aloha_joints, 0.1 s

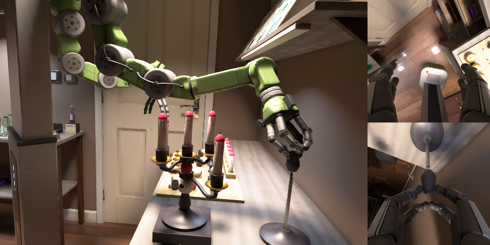R joints 52 13 42 51 -2 -95 -11, 349 -752 1052, -15 -63 -77, 97 -25 1, 20, tips 18 -18 146, 18 18 146, -18 7 142, -18 -7 142. L joints -2 2 55 53 125 141 -133, 547 180 1012, 0 0 -100, 17 -99 0, 126, tips 18 74 147, 18 -74 147, -18 -74 147, -18 74 147. Torso joints 842. Base. Camera -275 -1037 1217, 64 75 -17, 77 -64 4
[-0.035, 0.027, 0.955, 0.926, 2.190, 2.455, -2.314, 1.00, 0.018, 0.074, 0.147, 0.018, -0.074, 0.147, -0.018, -0.074, 0.147, -0.018, 0.074, 0.147, 0.915, 0.223, 0.740, 0.882, -0.034, -1.663, -0.186, 0.16, 0.018, -0.018, 0.146, 0.018, 0.018, 0.146, -0.018, 0.007, 0.142, -0.018, -0.007, 0.142, 0.842, 0.000, 0.000, 0.000]

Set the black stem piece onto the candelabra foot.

[-0.035, 0.027, 0.955, 0.926, 2.190, 2.455, -2.314, 1.00, 0.018, 0.074, 0.147, 0.018, -0.074, 0.147, -0.018, -0.074, 0.147, -0.018, 0.074, 0.147, 0.915, 0.219, 0.733, 0.882, -0.040, -1.648, -0.186, 0.04, 0.018, -0.007, 0.142, 0.018, 0.003, 0.141, -0.018, 0.003, 0.141, -0.018, -0.003, 0.141, 0.843, 0.000, 0.000, 0.000]
